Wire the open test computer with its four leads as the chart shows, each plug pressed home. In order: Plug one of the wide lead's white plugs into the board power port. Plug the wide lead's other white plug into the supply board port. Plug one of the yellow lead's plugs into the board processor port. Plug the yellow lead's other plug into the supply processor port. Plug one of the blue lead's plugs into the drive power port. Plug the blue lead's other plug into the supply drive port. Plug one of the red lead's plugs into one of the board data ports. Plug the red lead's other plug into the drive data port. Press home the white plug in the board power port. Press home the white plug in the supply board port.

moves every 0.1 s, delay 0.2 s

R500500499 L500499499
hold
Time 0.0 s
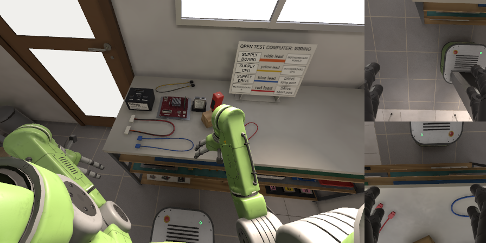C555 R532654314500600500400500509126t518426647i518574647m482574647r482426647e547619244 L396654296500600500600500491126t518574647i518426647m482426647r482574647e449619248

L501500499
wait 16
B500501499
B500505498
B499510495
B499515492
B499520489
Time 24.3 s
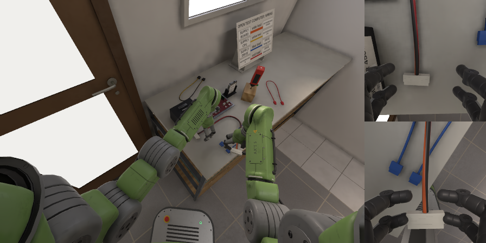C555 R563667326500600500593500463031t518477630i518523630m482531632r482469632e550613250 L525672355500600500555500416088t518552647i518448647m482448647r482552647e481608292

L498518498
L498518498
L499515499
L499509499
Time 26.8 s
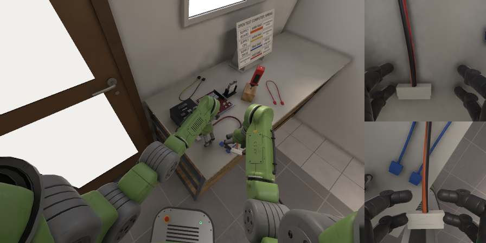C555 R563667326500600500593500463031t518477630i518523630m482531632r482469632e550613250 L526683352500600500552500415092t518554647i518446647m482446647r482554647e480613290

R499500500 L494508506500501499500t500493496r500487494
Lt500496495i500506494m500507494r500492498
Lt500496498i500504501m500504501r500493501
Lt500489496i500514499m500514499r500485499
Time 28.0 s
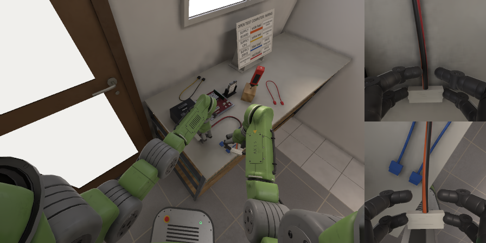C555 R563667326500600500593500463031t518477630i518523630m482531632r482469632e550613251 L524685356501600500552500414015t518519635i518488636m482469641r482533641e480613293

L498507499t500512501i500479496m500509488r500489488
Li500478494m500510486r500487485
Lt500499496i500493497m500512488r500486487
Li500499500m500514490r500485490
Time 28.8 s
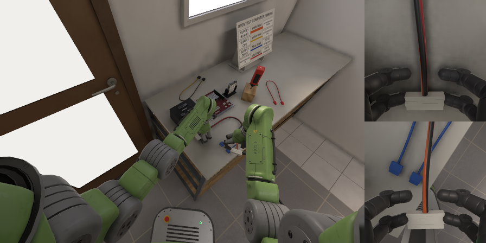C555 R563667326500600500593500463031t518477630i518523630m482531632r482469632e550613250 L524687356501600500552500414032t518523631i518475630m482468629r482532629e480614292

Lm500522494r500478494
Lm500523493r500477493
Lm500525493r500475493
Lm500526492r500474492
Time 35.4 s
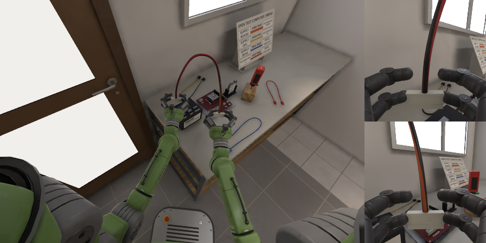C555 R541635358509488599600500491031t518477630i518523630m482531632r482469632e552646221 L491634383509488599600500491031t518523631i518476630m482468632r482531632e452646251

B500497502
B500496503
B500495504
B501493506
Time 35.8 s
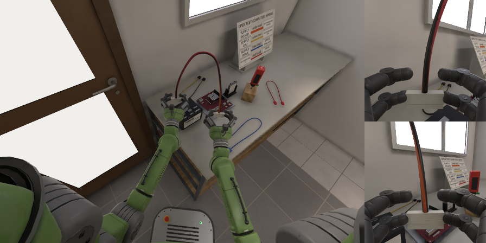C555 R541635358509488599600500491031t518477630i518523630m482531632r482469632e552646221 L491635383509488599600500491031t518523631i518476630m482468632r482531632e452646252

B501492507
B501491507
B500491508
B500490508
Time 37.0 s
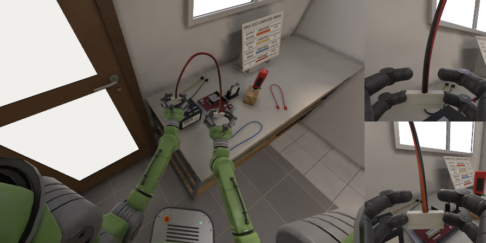C555 R541635358509488599600500491031t518477630i518523630m482531632r482469632e551646221 L490635383509488599600500491031t518523631i518476630m482468632r482531632e451646252

B500492506
B501493506
B500494505
B500496504
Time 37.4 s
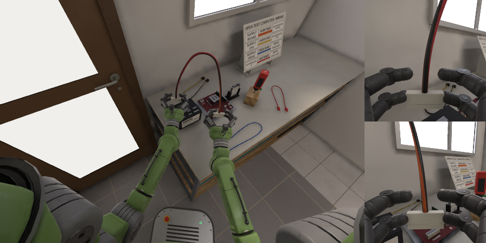C555 R541635358509488599600500491031t518477630i518523630m482531632r482469632e551646221 L490634383509488599600500491031t518523631i518476630m482468632r482531632e451646252

B500497502
hold
B500499501
hold
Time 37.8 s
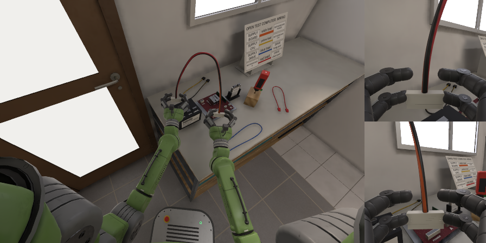C555 R541635358509488599600500491031t518477630i518523630m482531632r482469632e552646221 L491634383509488599600500491031t518523631i518476630m482468632r482531632e451646251

B500498502
B500496503
B501494505
B501493506
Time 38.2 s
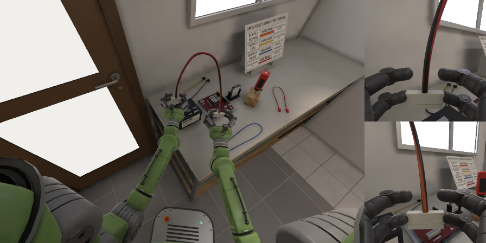C555 R541635358509488599600500491031t518477630i518523630m482531632r482469632e552646221 L491635383509488599600500491031t518523631i518476630m482468632r482531632e452646252

B501492506
B500491507
B500491508
B500490509
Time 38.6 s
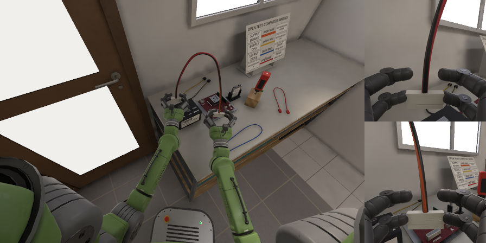C555 R541635358509488599600500491031t518477630i518523630m482531632r482469632e551646221 L491635383509488599600500491031t518523631i518476630m482468632r482531632e451646252

B501490509
B501489509
B501489509
R500499499 B501489509
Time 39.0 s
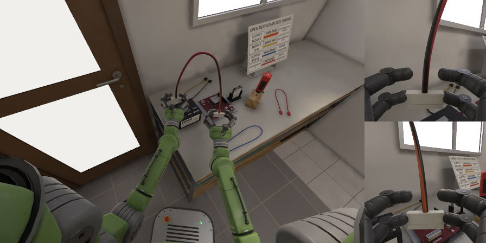C555 R541635358509488599600500491031t518477630i518523630m482531632r482469632e552646221 L491634383509488599600500491031t518523631i518476630m482468632r482531632e451646252

B501489509
B500489508
B500490508
B500491508
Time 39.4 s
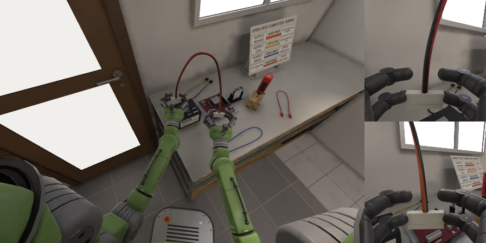C555 R541635358509488599600500491031t518477630i518523630m482531632r482469632e551646221 L491635383509488599600500491031t518523631i518476630m482468632r482531632e451646252

B501492507
B501493506
B501494505
B500495504
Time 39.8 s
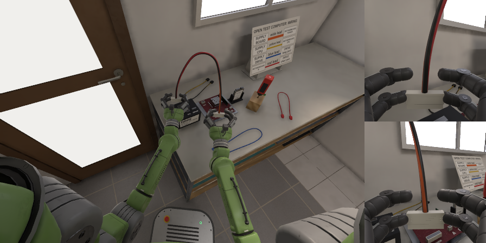C555 R541635358509488599600500491031t518477630i518523630m482531632r482469632e551646221 L491634383509488599600500491031t518523631i518476630m482468632r482531632e451646252

B500496503
hold
hold
B500499501
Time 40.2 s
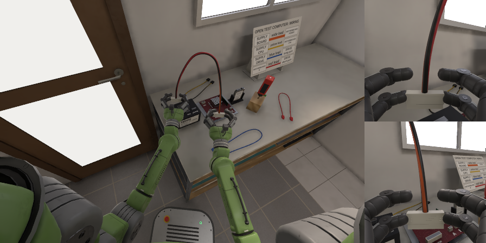C555 R541635358509488599600500491031t518477630i518523630m482531632r482469632e552646221 L490635383509488599600500491031t518523631i518476630m482468632r482531632e451646251

B500498502
B500496503
B500495504
B500494505
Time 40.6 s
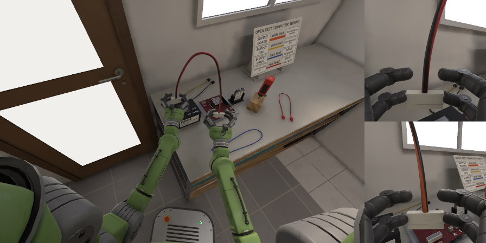C555 R541635358509488599600500491031t518477630i518523630m482531632r482469632e552646221 L491635383509488599600500491031t518523631i518476630m482468632r482531632e452646252

B500493506
B501492507
B501491507
B501490508
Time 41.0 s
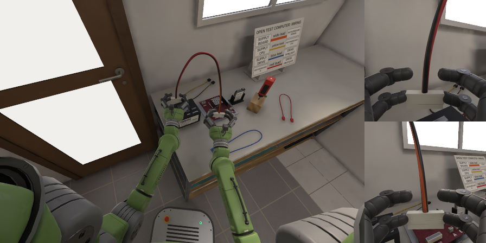C555 R541635358509488599600500491031t518477630i518523630m482531632r482469632e551646221 L491634383509488599600500491031t518523631i518476630m482468632r482531632e451646252

B500489509
B501489509
B501489509
B501489509
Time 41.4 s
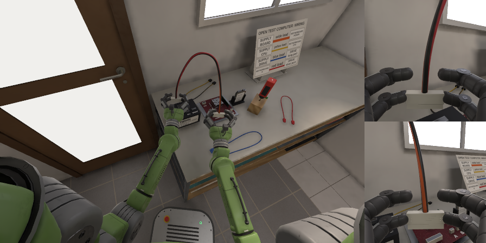C555 R541635358509488599600500491031t518477630i518523630m482531632r482469632e551646221 L491635383509488599600500491031t518523631i518476630m482468632r482531632e451646252

B500489509
B500489509
B500490508
B501491507
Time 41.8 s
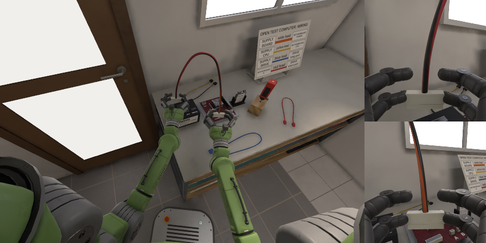C555 R541635358509488599600500491031t518477630i518523630m482531632r482469632e551646221 L491635383509488599600500491031t518523631i518476630m482468632r482531632e451646252

B501492507
B501493506
B500494505
B500495504
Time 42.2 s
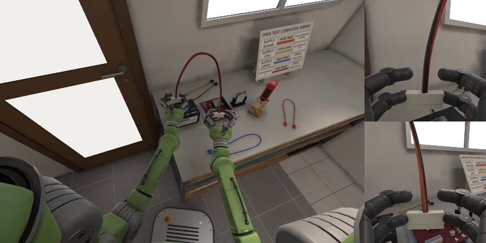C555 R541635358509488599600500491031t518477630i518523630m482531632r482469632e551646221 L490634383509488599600500491031t518523631i518476630m482468632r482531632e451646252

B500496503
hold
B500499501
B500499502
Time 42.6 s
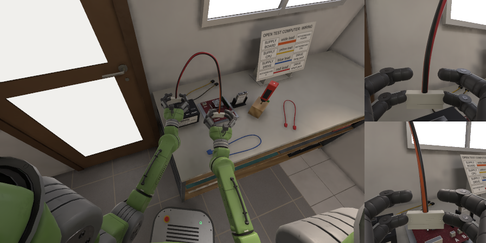C555 R541635358509488599600500491031t518477630i518523630m482531632r482469632e552646221 L490634383509488599600500491031t518523631i518476630m482468632r482531632e451646252

B500497503
B500495504
B500493505
B501492507
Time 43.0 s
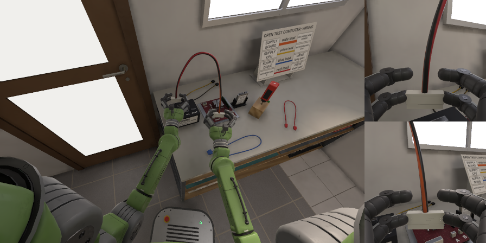C555 R541635358509488599600500491031t518477630i518523630m482531632r482469632e552646221 L491635383509488599600500491031t518523631i518476630m482468632r482531632e452646251

B501491508
B501490508
B500489508
B501489509
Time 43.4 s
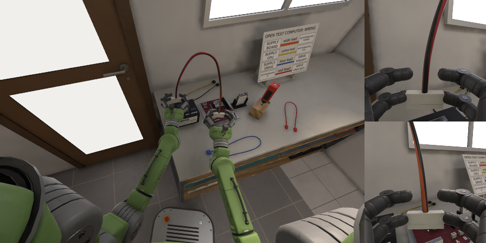C555 R541635358509488599600500491031t518477630i518523630m482531632r482469632e551646221 L491634383509488599600500491031t518523631i518476630m482468632r482531632e451646252

B501490509
B501491508
B500492507
B500493506
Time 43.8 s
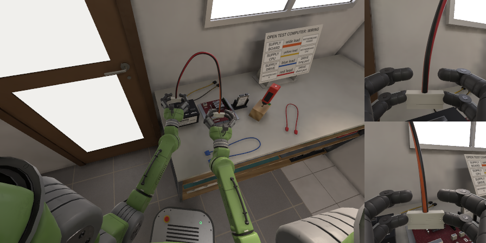C555 R541635358509488599600500491031t518477630i518523630m482531632r482469632e551646221 L490634383509488599600500491031t518523631i518476630m482468632r482531632e451646252

B500495504
B500496502
hold
B500499501
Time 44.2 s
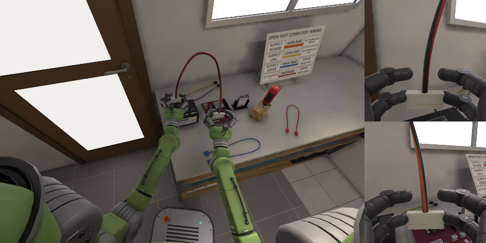C555 R541635358509488599600500491031t518477630i518523630m482531632r482469632e552646221 L490634383509488599600500491031t518523631i518476630m482468632r482531632e451646252

B500499502
B501497503
B501495504
B501494505
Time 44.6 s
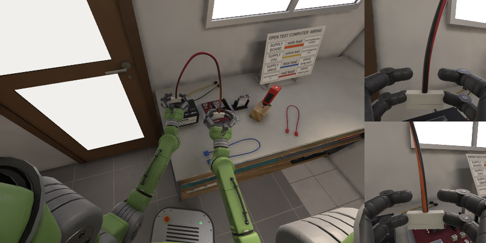C555 R541635358509488599600500491031t518477630i518523630m482531632r482469632e552646221 L491635383509488599600500491031t518523631i518476630m482468632r482531632e452646252

B501493506
B502492507
B502491508
B502490508
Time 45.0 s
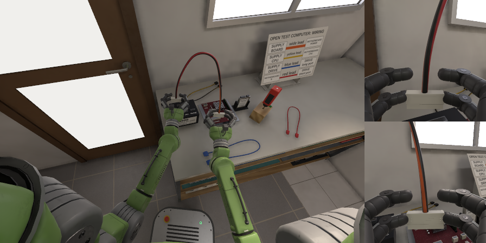C555 R541635358509488599600500491031t518477630i518523630m482531632r482469632e551646221 L491635383509488599600500491031t518523631i518476630m482468632r482531632e451646252

B502489508
B502489509
B501489509
B501489509
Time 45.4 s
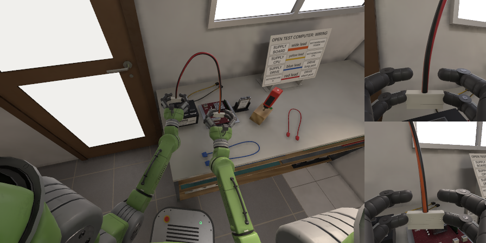C555 R541635358509488599600500491031t518477630i518523630m482531632r482469632e552646221 L491635383509488599600500491031t518523631i518476630m482468632r482531632e451646252

B502489509
B502490509
B502491509
B502491508
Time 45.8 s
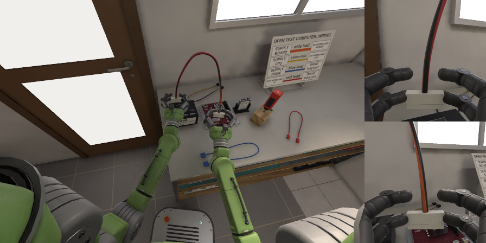C555 R541635358509488599600500491031t518477630i518523630m482531632r482469632e551646221 L491634383509488599600500491031t518523631i518476630m482468632r482531632e451646252

B502492507
B501493506
B501494505
B501495504
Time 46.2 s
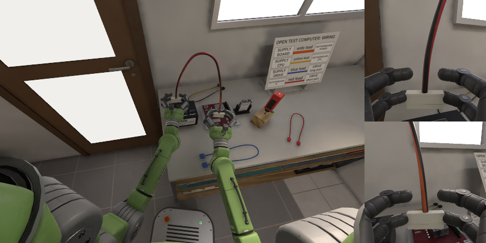C555 R541635358509488599600500491031t518477630i518523630m482531632r482469632e551646221 L490635383509488599600500491031t518523631i518476630m482468632r482531632e451646251

B500497503
B500498501
hold
B501499501
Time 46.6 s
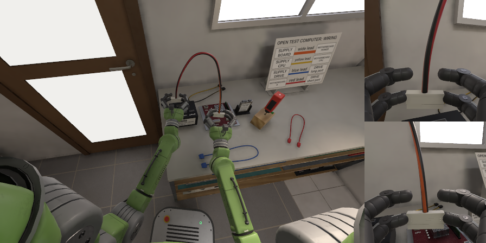C555 R541635358509488599600500491031t518477630i518523630m482531632r482469632e552646221 L490635383509488599600500491031t518523631i518476630m482468632r482531632e451646251

B500498502
B501496503
B501495504
B501493506
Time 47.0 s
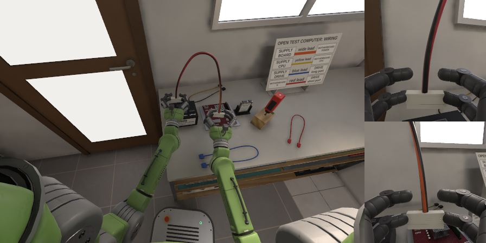C555 R541635358509488599600500491031t518477630i518523630m482531632r482469632e552646221 L491635383509488599600500491031t518523631i518476630m482468632r482531632e452646251

B501492507
B501491507
B502491508
B502490509
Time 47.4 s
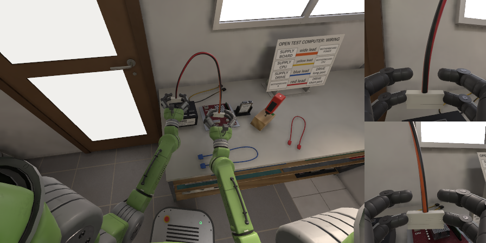C555 R541635358509488599600500491031t518477630i518523630m482531632r482469632e552646221 L491635383509488599600500491031t518523631i518476630m482468632r482531632e451646252

B502490509
B502489509
B502489509
B502489509
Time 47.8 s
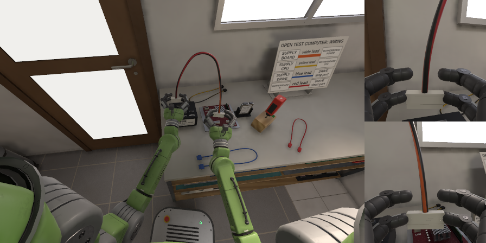C555 R541635358509488599600500491031t518477630i518523630m482531632r482469632e551646221 L491635383509488599600500491031t518523631i518476630m482468632r482531632e451646252

B502490509
B502490508
B501491508
B501491507
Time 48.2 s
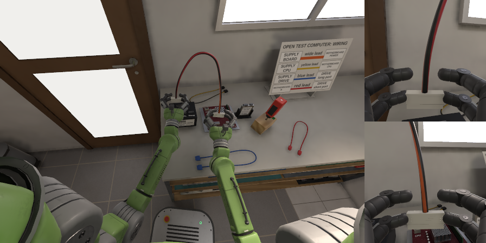C555 R541635358509488599600500491031t518477630i518523630m482531632r482469632e551646221 L490634383509488599600500491031t518523631i518476630m482468632r482531632e451646252

B501493506
B501494505
B501495504
B501496503
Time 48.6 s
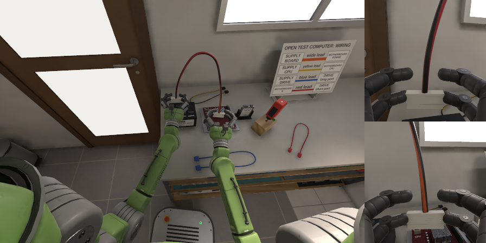C555 R541635358509488599600500491031t518477630i518523630m482531632r482469632e551646221 L490634383509488599600500491031t518523631i518476630m482468632r482531632e451646252

B501498502
hold
B500499501
B500498502
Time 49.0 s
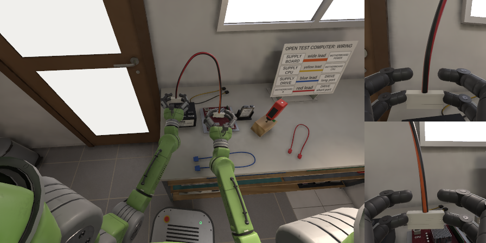C555 R541635358509488599600500491031t518477630i518523630m482531632r482469632e552646221 L490635383509488599600500491031t518523631i518476630m482468632r482531632e451646251

B500496503
B501495504
B501494505
B501493506
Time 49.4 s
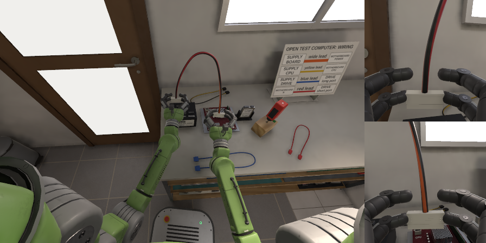C555 R541635358509488599600500491031t518477630i518523630m482531632r482469632e552646221 L491634383509488599600500491031t518523631i518476630m482468632r482531632e452646252

B501492507
B502491508
B502490508
B502489508
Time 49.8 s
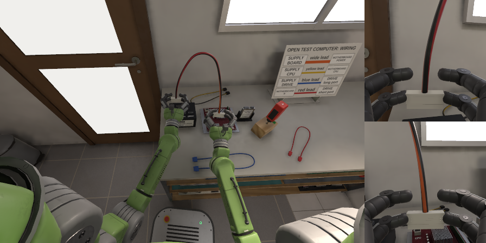C555 R541635358509488599600500491031t518477630i518523630m482531632r482469632e552646221 L491635383509488599600500491031t518523631i518476630m482468632r482531632e451646252

B502489509
B502489510
B502489510
B502490509
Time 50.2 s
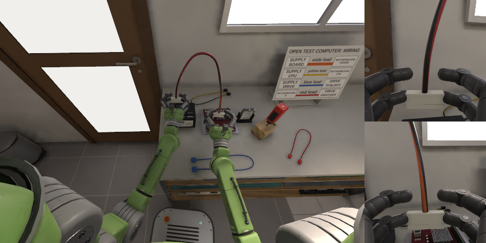C555 R541635358509488599600500491031t518477630i518523630m482531632r482469632e551646221 L491635383509488599600500491031t518523631i518476630m482468632r482531632e451646252

B502490508
B502490508
B502490508
B501492507
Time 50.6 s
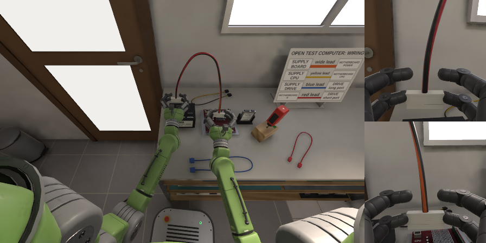C555 R541635358509488599600500491031t518477630i518523630m482531632r482469632e551646221 L491635383509488599600500491031t518523631i518476630m482468632r482531632e451646252

B501493506
B501494505
B501495504
B500496503
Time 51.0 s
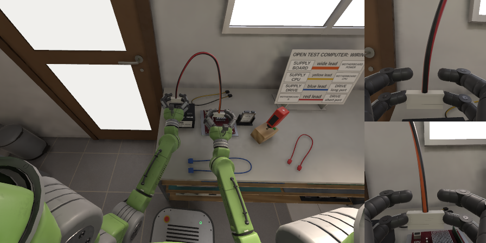C555 R541635358509488599600500491031t518477630i518523630m482531632r482469632e551646221 L490634383509488599600500491031t518523631i518476630m482468632r482531632e451646251

B500497502
hold
B501499501
B501498503
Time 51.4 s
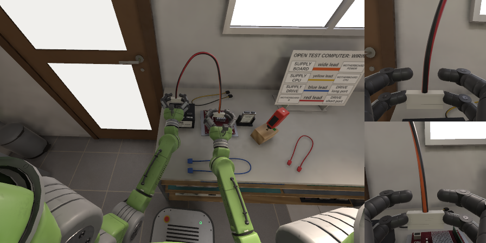C555 R541635358509488599600500491031t518477630i518523630m482531632r482469632e552646221 L491635383509488599600500491031t518523631i518476630m482468632r482531632e452646251

B501496504
B501493505
B501492507
B502491508
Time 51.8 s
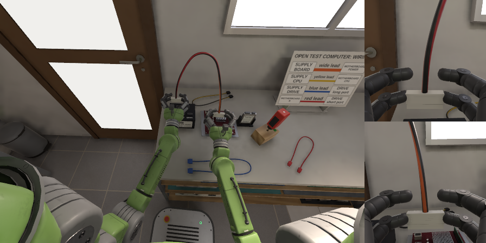C555 R541635358509488599600500491031t518477630i518523630m482531632r482469632e552646221 L491635383509488599600500491031t518523631i518476630m482468632r482531632e452646251

B502490509
B502489509
B501490509
B502491508
